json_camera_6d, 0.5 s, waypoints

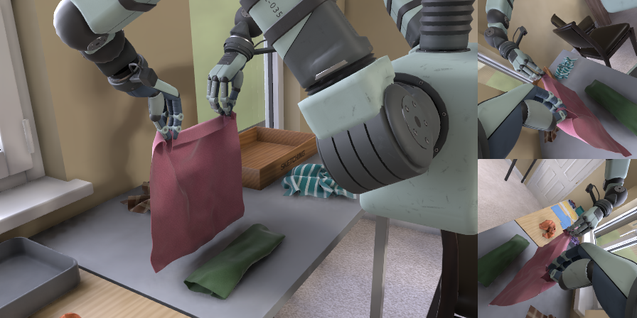R -21 -101 925, 0 96 29, -59 24 -77, 0, tips 13 40 101, 18 47 105, 3 49 104, -10 44 102. L -123 -42 776, 8 93 36, -54 34 -77, 0, tips 14 -39 102, 18 -49 105, 3 -48 104, -11 -44 102. Base. Camera 1223, -4 -94 -33
{"right": {"position": [-0.021, -0.101, 0.925], "rotation": [0.809, 0.174, -0.561, -0.588, 0.236, -0.774], "gripper": 0.000, "thumb": [0.013, 0.040, 0.101], "index": [0.018, 0.047, 0.105], "middle": [0.003, 0.049, 0.104], "ring": [-0.010, 0.044, 0.102]}, "left": {"position": [-0.123, -0.042, 0.776], "rotation": [0.836, 0.140, -0.530, -0.543, 0.345, -0.766], "gripper": 0.000, "thumb": [0.014, -0.039, 0.102], "index": [0.018, -0.049, 0.105], "middle": [0.003, -0.048, 0.104], "ring": [-0.011, -0.044, 0.102]}, "base": [0.000, 0.000, 0.000]}

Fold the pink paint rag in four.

{"right": {"position": [-0.046, -0.084, 0.950], "rotation": [0.809, 0.175, -0.561, -0.588, 0.236, -0.774], "gripper": 0.000, "thumb": [0.015, 0.052, 0.095], "index": [0.017, 0.037, 0.101], "middle": [0.004, 0.045, 0.102], "ring": [-0.010, 0.044, 0.102]}, "left": {"position": [-0.148, -0.025, 0.801], "rotation": [0.836, 0.141, -0.530, -0.544, 0.345, -0.765], "gripper": 0.000, "thumb": [0.015, -0.052, 0.095], "index": [0.017, -0.038, 0.100], "middle": [0.004, -0.043, 0.102], "ring": [-0.011, -0.045, 0.102]}, "base": [0.000, 0.000, 0.000]}
